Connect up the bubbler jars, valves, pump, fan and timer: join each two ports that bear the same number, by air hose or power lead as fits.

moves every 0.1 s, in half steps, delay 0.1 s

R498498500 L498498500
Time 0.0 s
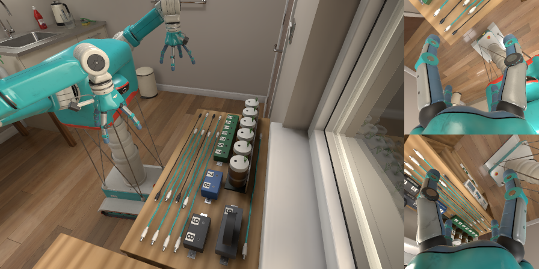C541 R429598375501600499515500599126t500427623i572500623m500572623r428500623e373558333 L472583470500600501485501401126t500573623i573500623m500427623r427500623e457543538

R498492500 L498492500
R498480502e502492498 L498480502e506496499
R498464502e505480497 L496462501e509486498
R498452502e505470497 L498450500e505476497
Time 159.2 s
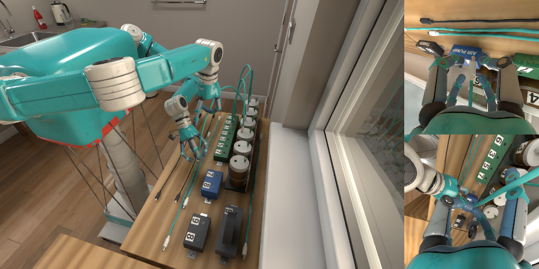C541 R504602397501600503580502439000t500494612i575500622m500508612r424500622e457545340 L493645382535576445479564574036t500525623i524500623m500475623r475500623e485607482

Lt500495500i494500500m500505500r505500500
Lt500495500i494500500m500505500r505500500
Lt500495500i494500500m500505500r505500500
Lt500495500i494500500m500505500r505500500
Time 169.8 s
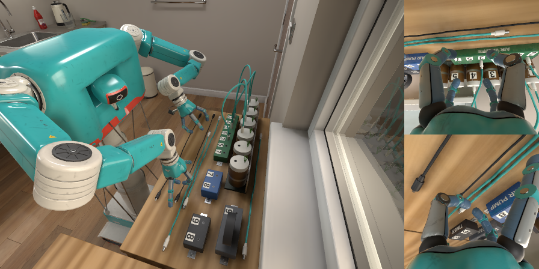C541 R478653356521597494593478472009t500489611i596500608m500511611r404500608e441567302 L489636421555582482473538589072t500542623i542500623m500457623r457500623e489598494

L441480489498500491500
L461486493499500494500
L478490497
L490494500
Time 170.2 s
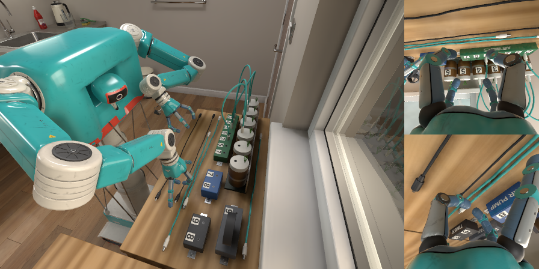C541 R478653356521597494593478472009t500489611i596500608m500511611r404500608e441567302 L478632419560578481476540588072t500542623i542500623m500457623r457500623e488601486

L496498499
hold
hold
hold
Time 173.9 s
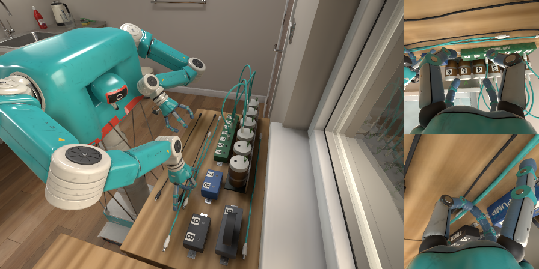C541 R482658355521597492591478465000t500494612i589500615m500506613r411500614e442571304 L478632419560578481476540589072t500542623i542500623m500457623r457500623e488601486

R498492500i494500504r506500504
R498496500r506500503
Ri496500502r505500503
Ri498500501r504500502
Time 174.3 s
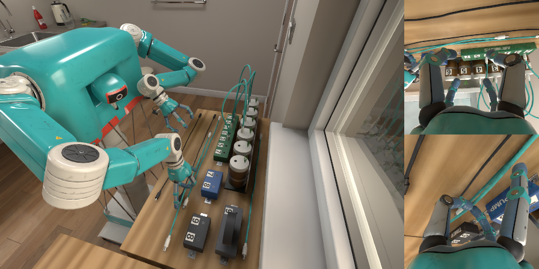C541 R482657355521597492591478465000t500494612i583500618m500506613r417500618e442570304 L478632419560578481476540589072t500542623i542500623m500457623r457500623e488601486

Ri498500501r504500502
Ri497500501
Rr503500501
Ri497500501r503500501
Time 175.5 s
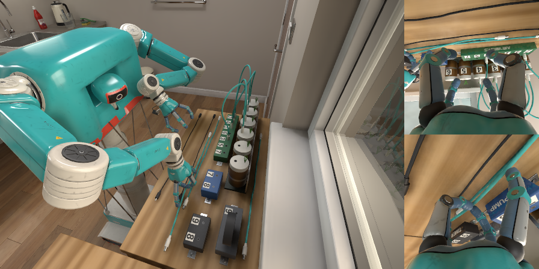C541 R482656355521597492591478465000t500494612i576500621m500506613r425500622e442569304 L478632419560578481476540589072t500542623i542500623m500457623r457500623e488601486

R500462500
R500452502e501464496
R500444502
R500432500
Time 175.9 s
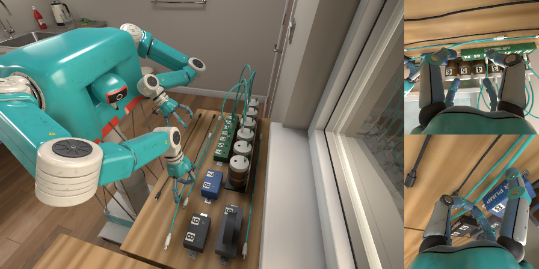C541 R482648355521597492591478465000t500494612i576500621m500506613r425500622e442563303 L478632419560578481476540589072t500542623i542500623m500457623r457500623e488602486

R500422500t500508494
R500410500
R500402500m500490492
R500398502e485432495
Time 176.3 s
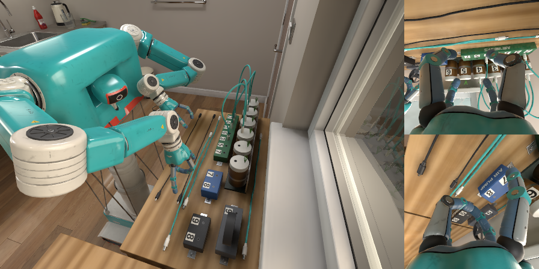C541 R482633355521597492591477465000t500496610i576500621m500504611r425500622e440555301 L478632419560578481476540589072t500542623i542500623m500457623r457500623e488602486

R499394504
R501394513502502502500
R500398518503504505500
R503402525503506505500
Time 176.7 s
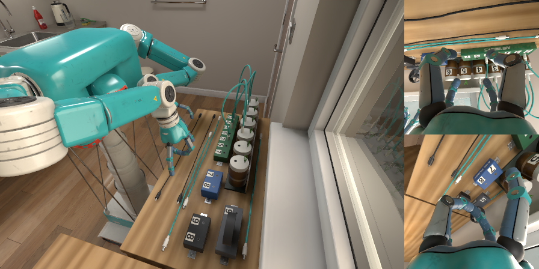C541 R482609357520598492591479464000t500496610i576500621m500504611r425500622e436539301 L478632419560578481476540589072t500542623i542500623m500457623r457500623e488602486

R503404533503506505500t500503499i495500502m500495497r504500502
R502408544503508507500t500501499i501500500m500498498r498500499
R502410548502508509500t500501499i506500497r494500497e513454542
R503416552504510509500t500501499i509500496r491500496e514456546
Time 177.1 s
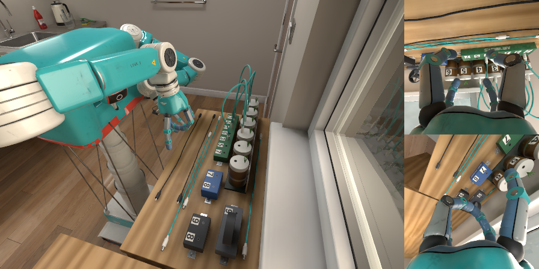C541 R483589365515599494590483459000t500495611i575500622m500505612r425500622e438529308 L478632419560578481476540589072t500542623i542500623m500457623r457500623e488602486

R502422556504510509500t500501499i508500496r492500496
R501434558504510509500i506500497r494500497
R502440556504510509500t500501499i504500498
R502450548505510507500r498500498
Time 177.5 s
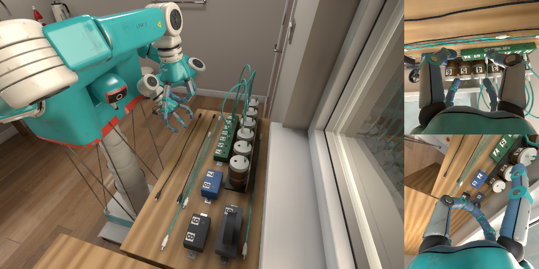C541 R483574377508600496587491452000t500495611i584500618m500505611r416500618e442523319 L478632419560578481476540589072t500542623i542500623m500457623r457500623e488602486

R501456541505508507500i501500499r499500499
R500464535503506505500t500501499i501500499
R502470529503504505500m500498498
R501478521502504502500
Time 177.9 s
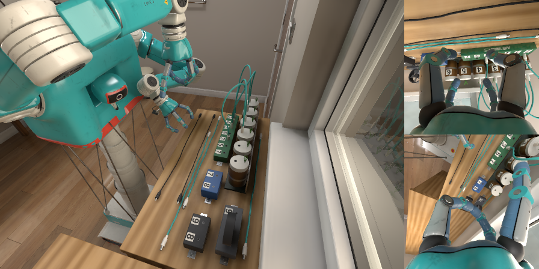C541 R484566384504600498585496447000t500495610i586500617m500505611r415500616e444520325 L478632419560578481476540589072t500542623i542500623m500457623r457500623e488602486

R499484514502502502500
hold
hold
hold
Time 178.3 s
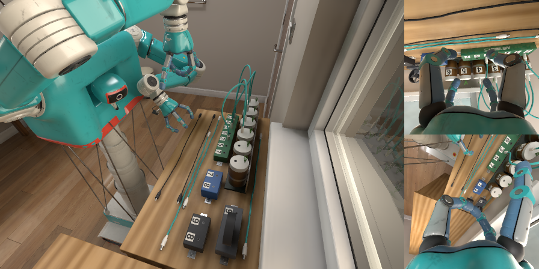C541 R484563388502600499584498446000t500495610i587500616m500505611r414500616e444519328 L478632419560578481476540589072t500542623i542500623m500457623r457500623e488601486

hold
R500508500 L506500510
R504524501t500498500i502500498m500501499r497500498 L516502522
R508546502502496502500t500493501i507500495m500506500r493500495 L528506539
R510564502501494504500t500490501i508500494m500510500r491500493e515530497 L538508552500502500500
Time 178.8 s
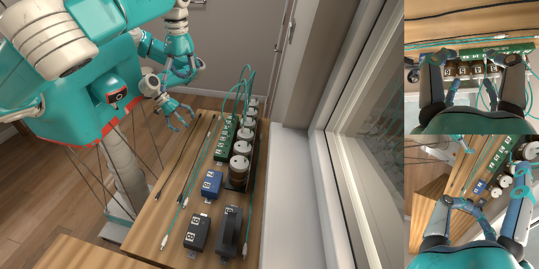C541 R485567388502600499584498446000t500494610i587500615m500506611r413500615e446522328 L480633422560578481476540589072t500542623i542500623m500457623r457500623e489600493

R514582503501492504500i507500495r492500494 L543510557498504500500
R516594504503492505500i504500496 L541510554
R516602502503492505500t500499500 L532508542500502500500e494470564
R516602500503492505500 L521504527
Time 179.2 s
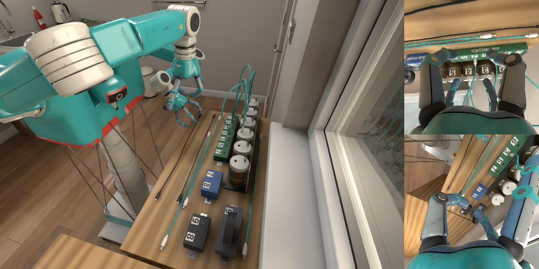C541 R488585388497600501587503451017t500485611i595500609m500515611r404500608e451533328 L489636434559578480477540589072t500542623i542500623m500457623r457500623e488594511

R516602500503492505500i503500497m500500501 L509500514
R516602502503492505500t500501500i503500497m500499500
R516602504501492504500e517558516
R516602502501492504500i503500497
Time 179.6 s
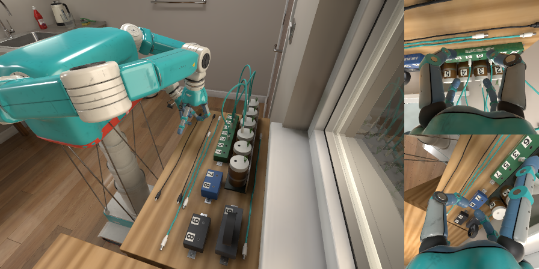C541 R492608388493600503590508457017t500485611i594500611m500515611r404500608e455547330 L491636436559578480478540589072t500542623i542500623m500457623r457500623e487592513

R516600502503490505500
R514600501503492505500
R512594503501494504500
R505586503502494502500
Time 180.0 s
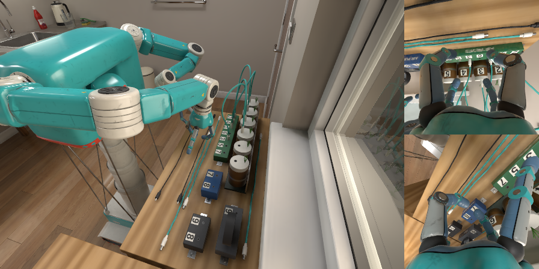C541 R496630388488599503592512463016t500486611i593500611m500515611r404500608e457562334 L491636436559578480478540589072t500542623i542500623m500457623r457500623e487592513

R501576504502496500500e502548519
R496566501500498500500e500538516
R493554503e497532512
R493542503e498528508
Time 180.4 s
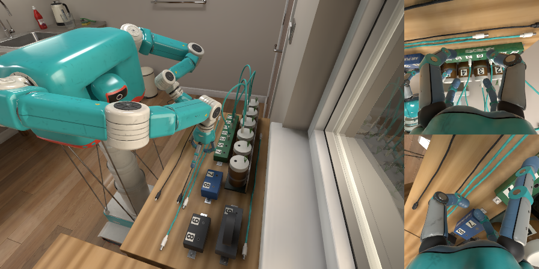C541 R496647389487599503593514465016t500486611i593500611m500515611r404500608e457571338 L491636436559578480478540589072t500542623i542500623m500457623r457500623e487592513

R493528503e497520503
R496518501e498512502
R498506500
hold
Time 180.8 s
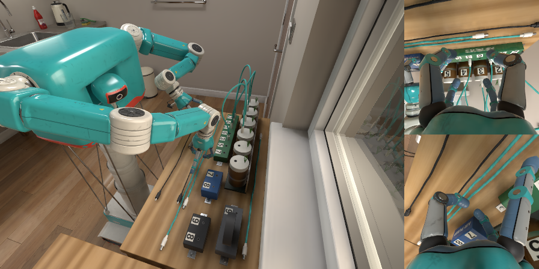C541 R496653389487599504593513465016t500486611i593500611m500515611r404500608e457574339 L491636436559578480478540589072t500542623i542500623m500457623r457500623e487593513

hold
hold
R500504502
R500514502500502500500
R497524503500506500500
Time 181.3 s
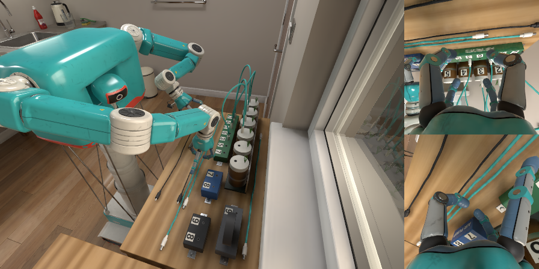C541 R496654389487599504593513465016t500486611i593500611m500515611r404500608e457575339 L491636436559578480478540589072t500542623i542500623m500457623r457500623e487593513

R497530503500506500500
R497532503500506500500
R500528502
R498524502
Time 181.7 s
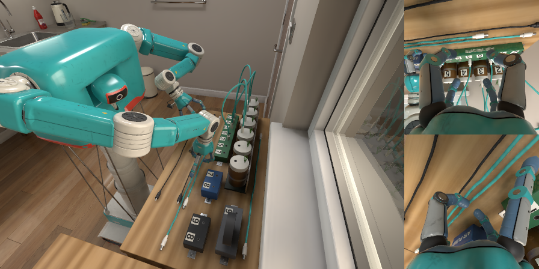C541 R496661390487599504591514461016t500486611i593500611m500515611r404500608e456580341 L491636436559578480478540589072t500542623i542500623m500457623r457500623e487593513

R495518503
R496510501
R498506500500502500500
hold
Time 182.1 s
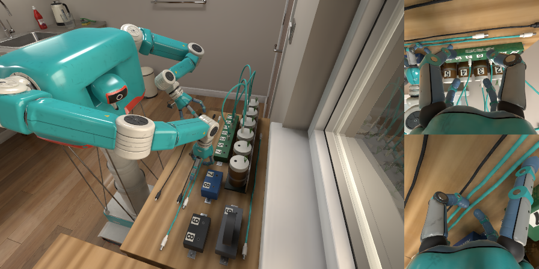C541 R495665390487599504591514461016t500486611i593500611m500515611r404500608e455582342 L491636436559578480478540589072t500542623i542500623m500457623r457500623e487593513

hold
hold
R498498500t500505500i503500497m500495500
R498500500
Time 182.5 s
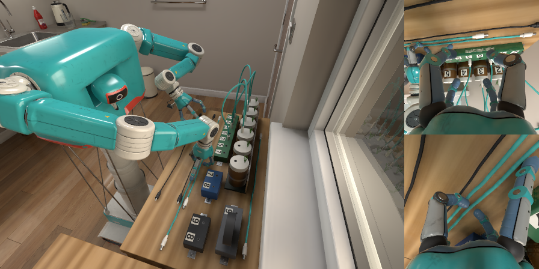C541 R495665390487599505591514460014t500487611i593500611m500514611r404500608e455582342 L491636436559578480478540589072t500542623i542500623m500457623r457500623e487593513

Rt500505500m500495500
R500500500t500505500m500495500
Rt500505500m500495500
R500496500t500501500m500495500
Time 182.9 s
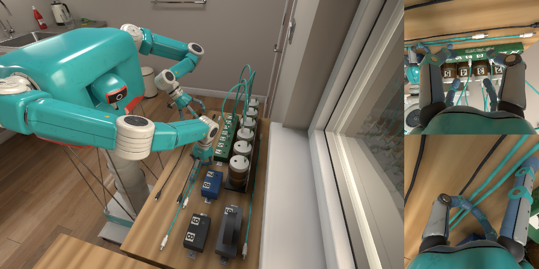C541 R495665390487599505591514460002t500492611i593500612m500508612r404500608e455582342 L491636436559578480478540589072t500542623i542500623m500457623r457500623e487593513

R500490500t500499500m500494500
R500480500m500494502
R500468500m500494501
R498462500t500503499i503500497m500497497
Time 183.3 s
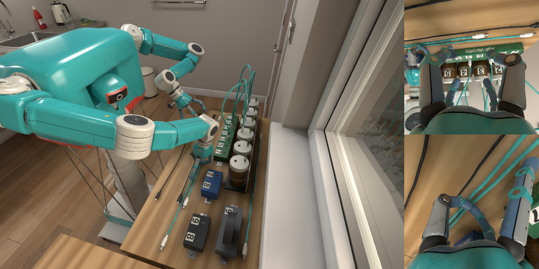C541 R496662390487599504591514460000t500491612i593500612m500502614r404500608e456580341 L491636436559578480478540589072t500542623i542500623m500457623r457500623e487593513

R498466502t500506497i501500499m500494493r502500502e504474493
R500472502i497500502m500495494r506500505
R500484500t500503498m500497496r506500505
R498492500m500497497
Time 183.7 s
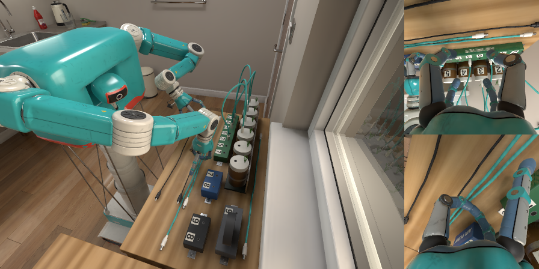C541 R495656390487599504591514460000t500493611i588500615m500502612r408500612e456576340 L491636436559578480478540589072t500542623i542500623m500457623r457500623e487592513

Ri502500498m500497497r503500502
Ri504500497m500497497
R500498502t500502499r502500501
R500506502t500501499m500497497r503500502
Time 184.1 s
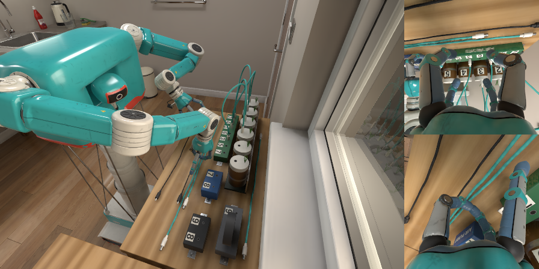C541 R495656390487599504591514460000t500493611i587500616m500503611r411500614e457576340 L491636436559578480478540589072t500542623i542500623m500457623r457500623e487592513

R498514502
R498516500
R498516500
hold
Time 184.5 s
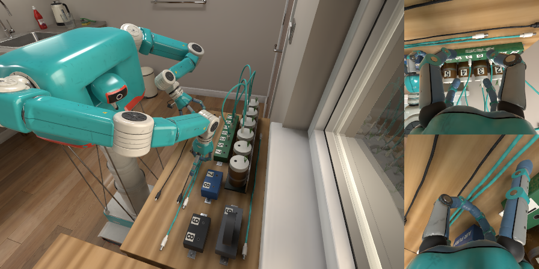C541 R496660390487599505591514460000t500493611i589500615m500503611r414500616e456578341 L491636436559578480478540589072t500542623i542500623m500457623r457500623e487592513

hold
Rm500498498
hold
Ri503500498
Rt500499500i503500497m500501499r497500498
Rt500494500i503500497m500507500r493500495
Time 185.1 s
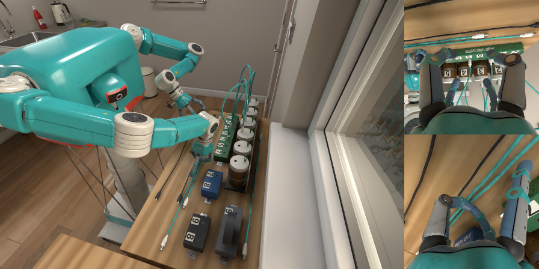C541 R495660390487599505591514460000t500493611i590500614m500504611r414500616e456579341 L491636436559578480478540589072t500542623i542500623m500457623r457500623e487592513

Rt500492500i506500495m500511500r491500493
Ri506500495r493500494
hold
hold
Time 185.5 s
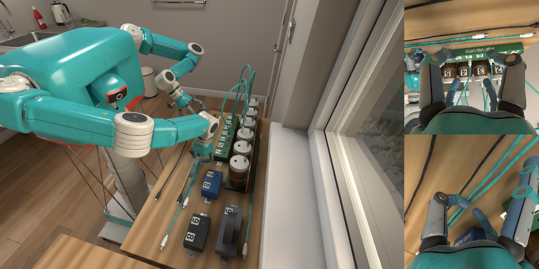C541 R495660390487599505591514460014t500485611i596500609m500513611r405500610e456579341 L491636436559578480478540589072t500542623i542500623m500457623r457500623e487592513

Ri502500498
Rt500501500
R498492500
R500484500
R500470500500496500500m500499500
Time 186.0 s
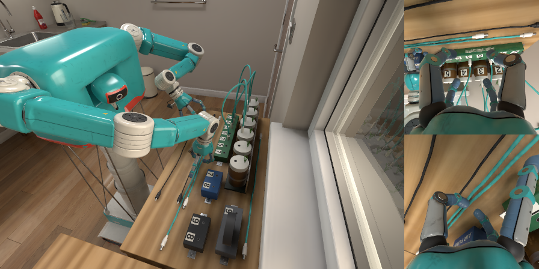C541 R495659390487599504591514460016t500486611i595500610m500515611r404500608e456578340 L491636436559578480478540589072t500542623i542500623m500457623r457500623e487592513

R500462498500494500500
R502464498500494500500
R502474498500494500500
R500486500
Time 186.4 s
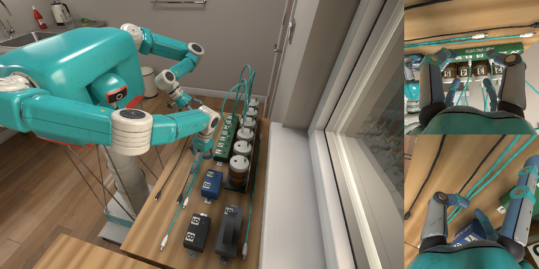C541 R496653390487599504592514463015t500486611i595500610m500514611r404500608e457575339 L491636436559578480478540589072t500542623i542500623m500457623r457500623e487592513

R500494500500498500500
hold
hold
R494492492498500498500t500503500i501500499m500497500 L493496494
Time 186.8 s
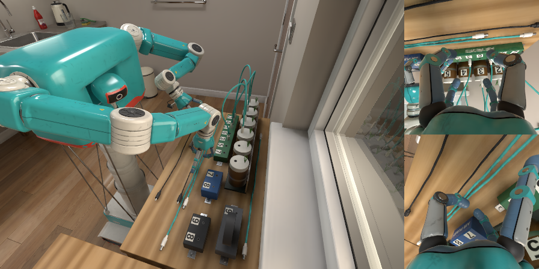C541 R496652390487599504593514465015t500486611i595500610m500514611r404500608e457574339 L491636436559578480478540589072t500542623i542500623m500457623r457500623e487592513

R487488483497500493500t500501499m500497498r500500501 L487494485
R482486469496498489500t500502500m500498500e495472458 L478490470500498500500
R475488457495498485500t500501499m500497498e491466447 L472490461
R466490441494498480500t500501501m500500501e484462433 L464488451500496498500
